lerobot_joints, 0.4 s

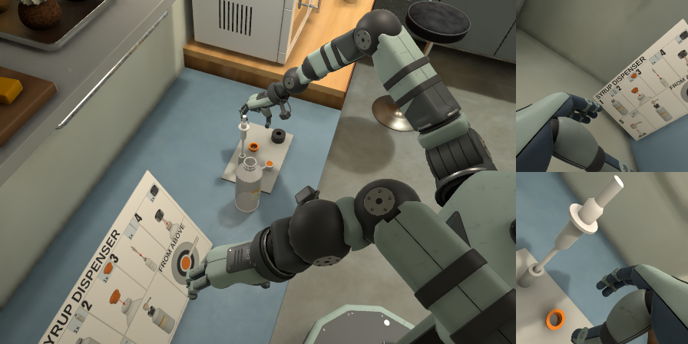R joints 134 42 -33 90 -21 -1 -30, 465 -557 133, -1 1 -100, 96 -26 -1, 56, tips 13 5 104, 20 73 105, 6 73 105, -9 34 55. L joints 151 16 61 98 66 -20 -10, 502 71 438, 0 0 -100, -100 0 0, 81, tips 13 10 103, 18 -89 104, 3 -89 105, -11 -90 102. Torso joints 731. Base. Camera 494 299 989, -4 -61 -79, -100 -3 7
{"right_j1.pos": 134.3, "right_j2.pos": 41.9, "right_j3.pos": -33.3, "right_j4.pos": 89.6, "right_j5.pos": -21.0, "right_j6.pos": -0.8, "right_j7.pos": -29.9, "right_grip.pos": 70, "right_thumb_x.pos": 12.8, "right_thumb_y.pos": 4.7, "right_thumb_z.pos": 104.5, "right_index_x.pos": 19.9, "right_index_y.pos": 73.4, "right_index_z.pos": 105.0, "right_middle_x.pos": 5.7, "right_middle_y.pos": 73.2, "right_middle_z.pos": 104.9, "right_ring_x.pos": -8.5, "right_ring_y.pos": 34.0, "right_ring_z.pos": 55.0, "left_j1.pos": 151.0, "left_j2.pos": 16.2, "left_j3.pos": 61.5, "left_j4.pos": 98.0, "left_j5.pos": 65.6, "left_j6.pos": -19.8, "left_j7.pos": -9.7, "left_grip.pos": 100, "left_thumb_x.pos": 12.6, "left_thumb_y.pos": 10.3, "left_thumb_z.pos": 103.3, "left_index_x.pos": 17.7, "left_index_y.pos": -89.0, "left_index_z.pos": 104.3, "left_middle_x.pos": 3.4, "left_middle_y.pos": -89.5, "left_middle_z.pos": 105.3, "left_ring_x.pos": -10.6, "left_ring_y.pos": -90.1, "left_ring_z.pos": 102.1, "t1.pos": 731.2, "forward.pos": 0.0, "left.pos": 0.0, "turn_left.pos": 0.0}

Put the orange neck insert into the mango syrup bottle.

{"right_j1.pos": 119.4, "right_j2.pos": 42.0, "right_j3.pos": -18.4, "right_j4.pos": 88.0, "right_j5.pos": -2.5, "right_j6.pos": 12.9, "right_j7.pos": -7.1, "right_grip.pos": 69, "right_thumb_x.pos": 12.0, "right_thumb_y.pos": 5.0, "right_thumb_z.pos": 104.4, "right_index_x.pos": 20.2, "right_index_y.pos": 72.6, "right_index_z.pos": 105.4, "right_middle_x.pos": 5.7, "right_middle_y.pos": 73.4, "right_middle_z.pos": 104.9, "right_ring_x.pos": -8.5, "right_ring_y.pos": 33.7, "right_ring_z.pos": 54.3, "left_j1.pos": 151.0, "left_j2.pos": 16.2, "left_j3.pos": 61.6, "left_j4.pos": 98.2, "left_j5.pos": 65.7, "left_j6.pos": -19.8, "left_j7.pos": -9.6, "left_grip.pos": 100, "left_thumb_x.pos": 12.6, "left_thumb_y.pos": 10.3, "left_thumb_z.pos": 103.3, "left_index_x.pos": 17.7, "left_index_y.pos": -89.0, "left_index_z.pos": 104.3, "left_middle_x.pos": 3.4, "left_middle_y.pos": -89.5, "left_middle_z.pos": 105.3, "left_ring_x.pos": -10.6, "left_ring_y.pos": -90.1, "left_ring_z.pos": 102.1, "t1.pos": 731.3, "forward.pos": -0.1, "left.pos": -0.1, "turn_left.pos": 0.0}
